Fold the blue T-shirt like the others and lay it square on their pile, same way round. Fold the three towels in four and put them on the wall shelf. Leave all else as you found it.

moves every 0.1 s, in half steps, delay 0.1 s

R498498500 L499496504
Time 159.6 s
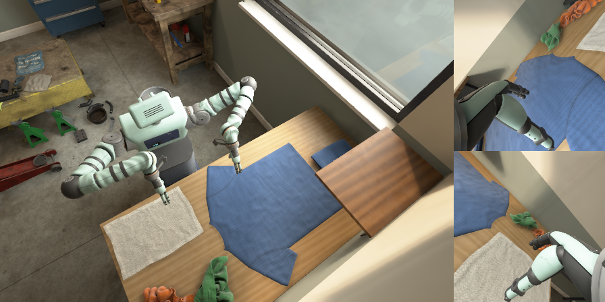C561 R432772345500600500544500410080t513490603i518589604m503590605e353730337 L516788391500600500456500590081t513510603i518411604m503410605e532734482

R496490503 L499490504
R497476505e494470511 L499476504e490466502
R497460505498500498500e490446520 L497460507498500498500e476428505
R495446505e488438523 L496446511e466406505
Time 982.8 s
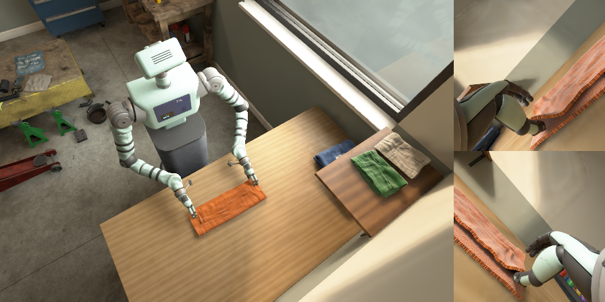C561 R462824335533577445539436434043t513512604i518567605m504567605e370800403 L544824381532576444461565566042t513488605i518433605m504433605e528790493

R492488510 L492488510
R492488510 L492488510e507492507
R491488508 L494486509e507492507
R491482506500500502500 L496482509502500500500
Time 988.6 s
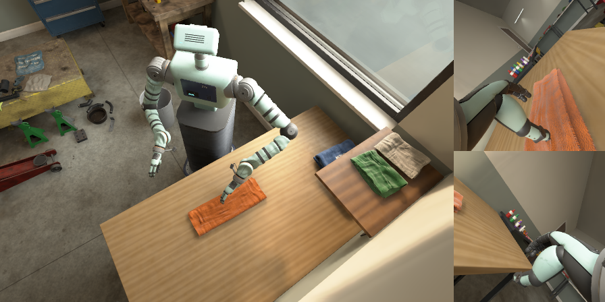C561 R408810386485581444480442421042t513512604i518566605m504567605e385798496 L507815355483594471561534572067t512501605i518421605m504421605e585753423

L509504492514522489500
L509504492514522491500
L509504494514522491500
L509504494512522489500
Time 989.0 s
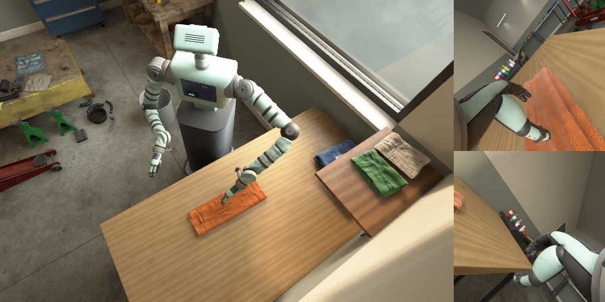C561 R408810386485581444480442421042t513512604i518566605m504567605e385798496 L509817353486598483575522563067t512501605i518421605m504421605e580738412

L511504492512522489500
L511502492512520489500
L509498494508512490500
L504498501
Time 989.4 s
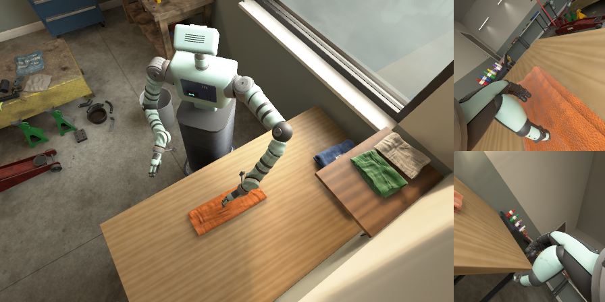C561 R408810386485581444480442421042t513512604i518566605m504567605e385798496 L511818351490599494585511551067t512501605i518421605m504421605e564720400

hold
hold
hold
hold
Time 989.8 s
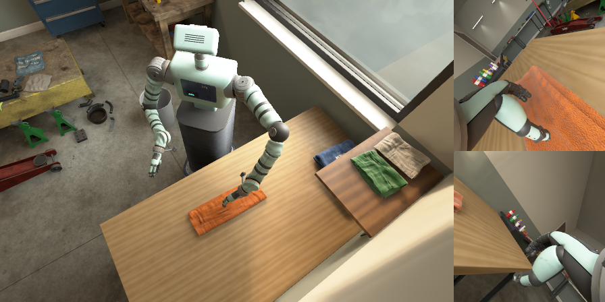C561 R408810387485581443480442421042t513512604i518566605m504567605e385798496 L512818351493600496586509550067t512501605i518421605m504421605e561718399

hold
L496498503
hold
hold
